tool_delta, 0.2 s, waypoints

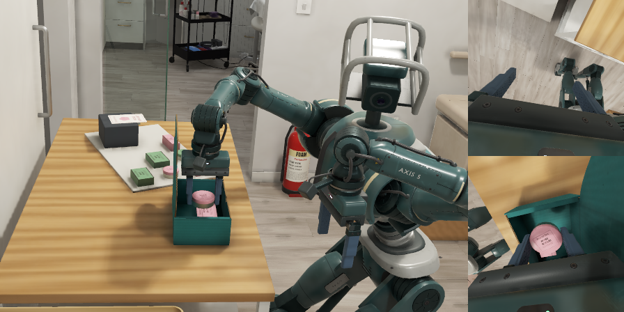R -23 679 1264, 1 100 1, -99 1 -11, 55. L 244 607 981, 0 100 0, -24 0 97, 110. Base. Camera 1639, 3 40 91, 100 -8 0

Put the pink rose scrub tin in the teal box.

R499500499500501500498 L500500500 B500500500
